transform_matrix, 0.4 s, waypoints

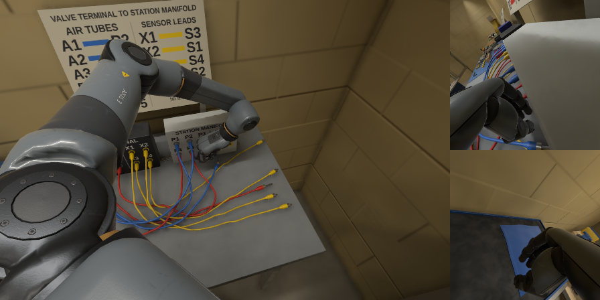R 348 -451 316, -1 1 -100, 3 -100 -1, 23, tips 17 27 123, 25 66 124, 6 66 125, -13 40 67. L 492 385 55, 2 11 -99, 76 -64 -5, 10, tips 17 -34 123, 25 -61 125, 6 -61 124, -13 -40 66. Base. Head 35 48. Camera 115 45 650, 55 38 -74, 57 -82 0
right matrix: 1.000 0.026 -0.008 0.348 0.026 -1.000 0.006 -0.451 -0.007 -0.006 -1.000 0.316; gripper: 0.023; thumb: 0.017 0.027 0.123; index: 0.025 0.066 0.124; middle: 0.006 0.066 0.125; ring: -0.013 0.040 0.067
left matrix: 0.646 0.763 0.020 0.492 0.758 -0.644 0.106 0.385 0.094 -0.053 -0.994 0.055; gripper: 0.010; thumb: 0.017 -0.034 0.123; index: 0.025 -0.061 0.125; middle: 0.006 -0.061 0.124; ring: -0.013 -0.040 0.066
base: 0.000 0.000 0.000
head: 0.612 0.839

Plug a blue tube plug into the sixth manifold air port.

right matrix: 1.000 0.026 -0.008 0.348 0.026 -1.000 0.007 -0.452 -0.007 -0.007 -1.000 0.316; gripper: 0.022; thumb: 0.016 0.027 0.124; middle: 0.006 0.067 0.124
left matrix: 0.918 0.388 0.080 0.503 0.387 -0.922 0.027 0.342 0.084 0.006 -0.996 0.047; gripper: 0.022; thumb: 0.017 -0.027 0.124; index: 0.025 -0.065 0.125; middle: 0.006 -0.065 0.124; ring: -0.013 -0.041 0.066
head: 0.610 0.839
